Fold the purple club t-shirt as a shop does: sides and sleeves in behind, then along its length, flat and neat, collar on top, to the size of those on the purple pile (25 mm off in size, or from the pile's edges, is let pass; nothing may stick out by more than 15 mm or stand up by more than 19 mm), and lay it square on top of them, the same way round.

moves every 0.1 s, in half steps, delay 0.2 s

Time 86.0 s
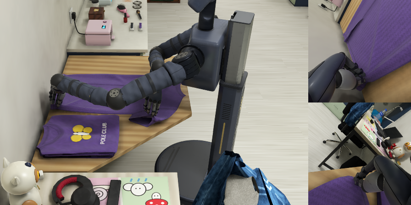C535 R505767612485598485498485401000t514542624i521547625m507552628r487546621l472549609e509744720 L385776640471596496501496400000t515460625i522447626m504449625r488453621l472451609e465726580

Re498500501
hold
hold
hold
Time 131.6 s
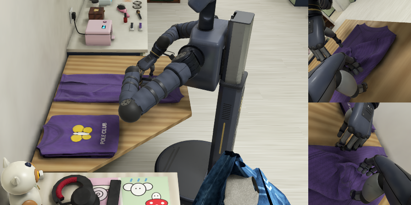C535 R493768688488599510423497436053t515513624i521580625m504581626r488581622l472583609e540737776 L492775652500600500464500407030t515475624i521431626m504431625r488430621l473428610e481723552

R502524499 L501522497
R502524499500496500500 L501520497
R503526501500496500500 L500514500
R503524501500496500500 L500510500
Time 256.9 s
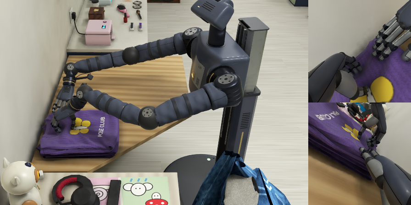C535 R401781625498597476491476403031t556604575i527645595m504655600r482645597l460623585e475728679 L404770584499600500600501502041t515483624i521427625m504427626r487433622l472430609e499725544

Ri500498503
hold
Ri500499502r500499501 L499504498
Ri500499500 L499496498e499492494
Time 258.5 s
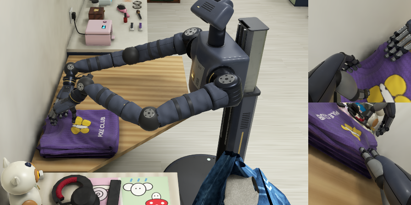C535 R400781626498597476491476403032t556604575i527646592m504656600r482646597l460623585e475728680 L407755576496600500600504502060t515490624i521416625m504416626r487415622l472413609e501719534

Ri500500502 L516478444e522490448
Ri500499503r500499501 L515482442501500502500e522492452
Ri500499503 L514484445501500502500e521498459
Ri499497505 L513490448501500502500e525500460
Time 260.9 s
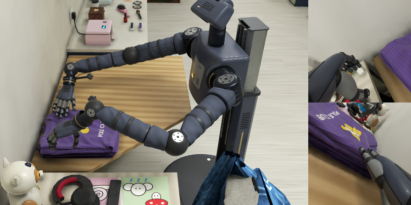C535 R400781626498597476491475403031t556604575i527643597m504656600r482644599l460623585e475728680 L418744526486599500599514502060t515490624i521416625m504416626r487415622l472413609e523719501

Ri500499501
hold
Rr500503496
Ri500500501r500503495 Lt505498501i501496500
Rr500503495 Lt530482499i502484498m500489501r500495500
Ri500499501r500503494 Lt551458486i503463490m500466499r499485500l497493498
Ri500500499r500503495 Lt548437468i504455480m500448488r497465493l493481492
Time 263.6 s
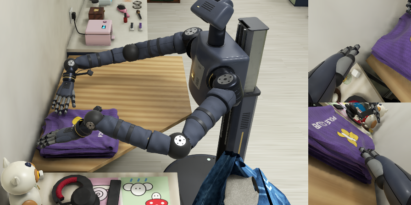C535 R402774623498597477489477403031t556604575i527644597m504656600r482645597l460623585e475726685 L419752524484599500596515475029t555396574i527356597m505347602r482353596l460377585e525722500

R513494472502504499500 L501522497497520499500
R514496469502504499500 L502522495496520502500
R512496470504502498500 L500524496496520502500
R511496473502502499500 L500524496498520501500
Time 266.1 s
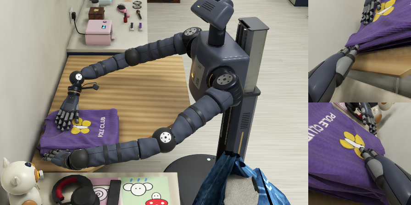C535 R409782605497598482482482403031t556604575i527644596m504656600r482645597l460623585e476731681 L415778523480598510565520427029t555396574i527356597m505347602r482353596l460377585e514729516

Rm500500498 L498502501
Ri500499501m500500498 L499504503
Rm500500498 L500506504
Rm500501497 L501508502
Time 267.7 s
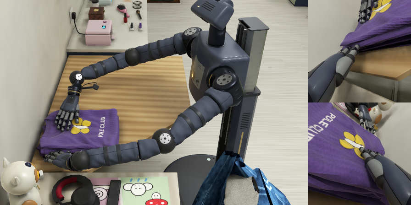C535 R409782605497598482482482403030t556604575i527643598m505654601r482645597l460623585e476731682 L415783526480598510565521427030t555396574i527356597m504347601r482353596l461377585e514731517

Ri500499500 L500504509m500500501
Ri500499500 L501504511
Ri500499500 L501504511
Ri500500499m500499500 L499504512i500501501
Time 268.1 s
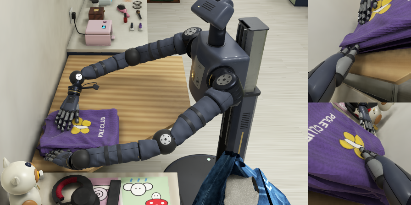C535 R409781605497598482482482403029t556604575i526642600m504654602r482645597l460623585e476731682 L415783528480597510565521427030t555396574i527356596m504346601r482353596l461377585e515732517

Ri500503494 L499504512
Ri500500497m500500498 L499504512m501502502
Ri500502494 L500502509
R500502500 L500502509i501501501
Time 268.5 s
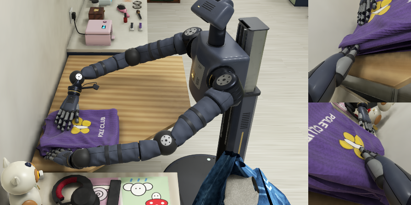C535 R409782605497598482482482403029t556604575i526643597m504653602r482645597l460623585e476731681 L415784531480597511565521427030t555396574i526356596m504346601r482353596l461377585e515733517

Ri501502497m500499502 L500502509m501502502
Ri501502499m499498503 L500502509
Ri500499504 L500504509i502501501
Ri500501501 L500504509
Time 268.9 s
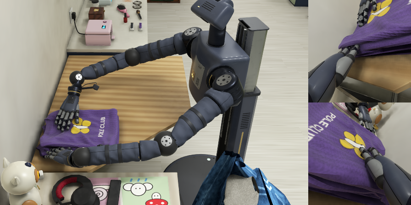C535 R409782605497598483482482403031t556604575i527645592m504654600r482645597l460623585e476731681 L415783532480597511565522427030t555396574i526357597m504346602r482353596l461377585e515734517

Ri500498504 L502504508i502500501
Rm500499502 L501504506
Lm502502502
Rm500498503 Li501500499
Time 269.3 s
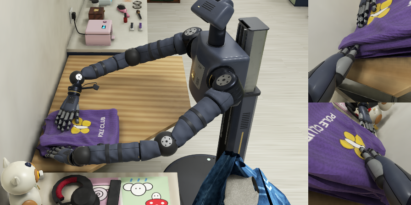C535 R409782605497598482482482403031t556604575i527645595m504654601r482645597l460623585e476731681 L415784534480597511565522427030t555396574i527356597m504346601r482353596l461377585e516734517

Ri500499501
Ri499498501 Li501499498m502502503
Rm500498502 Li501499498
Li501499498
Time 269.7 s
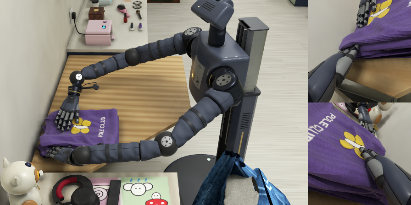C535 R409782605497598482482482403030t556604575i527644596m504653602r482645597l460623585e476731682 L415783534480597511565522427029t555396574i527357598m504347602r482353596l461377585e516734517

Rm501499501 L500500500
L500494500i501499497
Ri500499501 L500490500i501499497
L500488500i501498495m501500501
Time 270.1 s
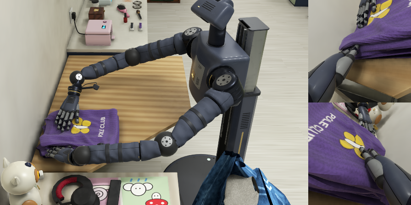C535 R409782605497598482482482403030t556604575i526643596m504653602r482645597l460623585e476731682 L415783534480597511565522427029t555396574i527358598m505347603r482353596l460377585e516734517

Rm500498502 L501488497i501497495m500499499
Ri501499502 L499486494i500498497m499499498
L499488489i499500501
Ri500500501 L500490485
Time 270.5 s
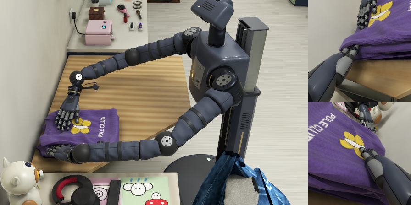C535 R409782605497598482482482403029t556604575i526643597m505654602r482645597l460623585e476731682 L415781534480598510565520427030t555396574i528356595m506348603r482353596l461377585e516733516

Ri500500501 L500494482
L500496482
L500500482
L500500480
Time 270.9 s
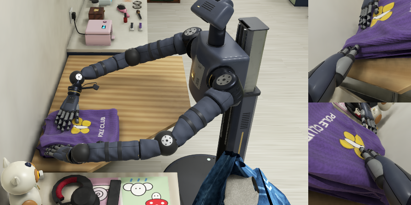C535 R409782605497598482482482403030t556604575i527644597m505653602r482645597l460623585e476731682 L415779530480598510565521427029t555396574i527356597m505347602r482353596l461377585e515732515

L500498480
Ri501500500 L500496480
Ri500500499m499498502 L501496478
L501496478
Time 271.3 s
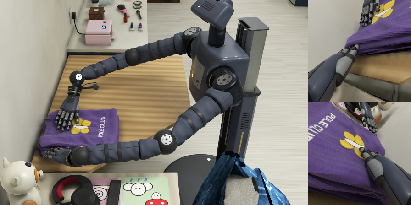C535 R409782605497598482482482403030t556604575i527643597m505653602r482645597l460623585e476731682 L415779526480598510565521427029t555396574i527356597m505347602r482353596l461377585e514730516

Ri500500499 L500494480
Ri500500499 L500492485
Ri500500498 L499490489
Ri500500498m500499502 L500490496
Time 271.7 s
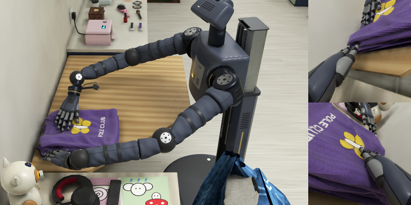C535 R409782605497598482482482403029t556604575i527642599m504653602r482645597l460623585e476731682 L415777522480598510565521427029t555396574i527356597m505347602r482353596l460377585e513728516

Ri501500497 L501490497
Ri501501496 L500488500
Ri501503493 L500486500
Ri500503495 L500486500
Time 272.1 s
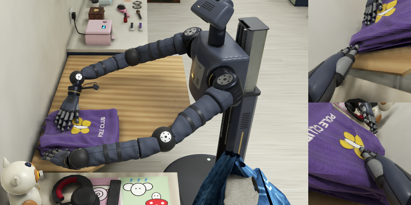C535 R409782605497598482482482403029t556604575i527643597m504653602r482645597l460623585e477731682 L415775521480598510565521427029t555396574i527356597m505347602r482353596l461377585e513727515

Ri500501500 L500486500e505492491
Ri500498504 L500486500e504490489
Ri499497506 L500490500
Ri500498503
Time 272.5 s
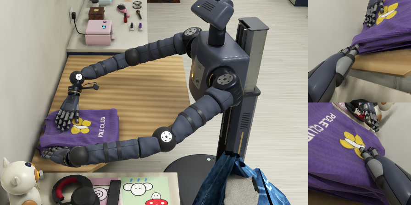C535 R409782605497598482482482403031t556604575i527645593m504654602r482645597l460623585e477731682 L415772521480598510565520427029t555396574i527356597m505347602r482353596l461377585e514726513

Ri500499501
Rm500498501
hold
L497498508501500502500
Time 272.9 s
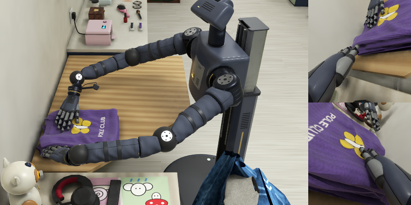C535 R409782605497598482482482403030t556604575i527644596m504653602r482645597l460623585e476731682 L415771521480598510565520427029t555396574i527356597m505347602r482353596l461377585e514725513

Ri499500501 L495494518
L495492522
Rm501498502 L494494525
L493494528501500502500
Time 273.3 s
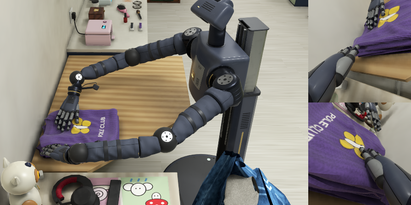C535 R409782605497598482482482403030t556604575i527644596m504653601r482645597l460623585e476731682 L414770524480597510565521427029t555396574i527356597m505347602r482353596l461377585e514726513

Ri500499501 L492496530
Rm500498503 L493498532503500501500
Ri500499501 L493500536
L493502536
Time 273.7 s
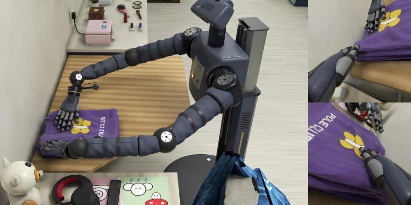C535 R409782605497598482482482403030t556604575i527644597m504653601r482645597l460623585e476731682 L413769530479597511565522427029t555396574i527356597m505347602r482353596l461377585e514727514

L495504537501500502500
Ri500499501 L496506535
L496508530
L495510527501500502500
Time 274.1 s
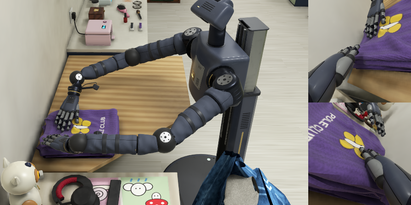C535 R409782605497598482482482403030t556604575i527643597m504653602r482645597l460623585e476731682 L412770538478597512565523427029t555396574i527356597m505347602r482353596l461377585e514729516

L495514522
Rm500499502 L496518515
L497520512
L499516507
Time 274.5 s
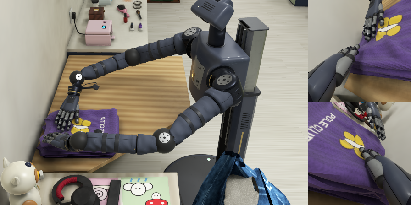C535 R409782605497598482482482403030t556604575i527643597m504653602r482645597l460623585e476731682 L411773543478597512564524427029t555396574i527356597m505347602r482353596l461377585e513731518

Rm500499501 L501512502
Rm500498502 L499512498
Rm500498501 L499514498
L500512500
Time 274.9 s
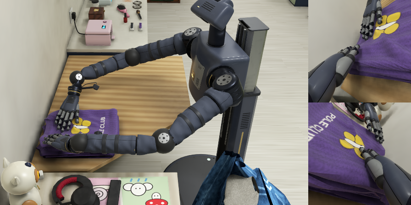C535 R409782605497598482482482403030t556604575i527643597m504654602r482645597l460623585e476731682 L410776544477597512564524427029t555396574i527356597m505347602r482353596l461377585e513732519

L500512500
L499512498
L500514496
L501510493
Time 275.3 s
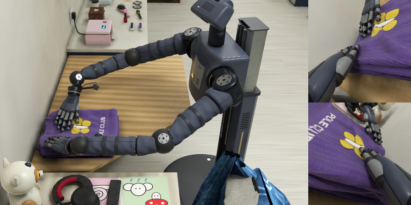C535 R409782605497598482482482403030t556604575i527643597m504653601r482645597l460623585e476731682 L410779544477597512564524427029t555396574i527356597m505347602r482353596l461377585e513733520

L500508491
L499506487
Rm501499503 L500504487
L500502487
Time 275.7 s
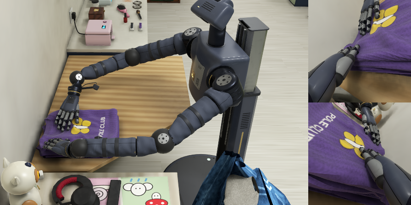C535 R409782605497598482482482403030t556604575i527643597m504653601r482645597l460623585e476731682 L410781542477597512564524428030t555396574i527356596m505347601r482353596l461377585e513734521

L500504487i500501501m499500501
hold
Rm500499501
L499500498
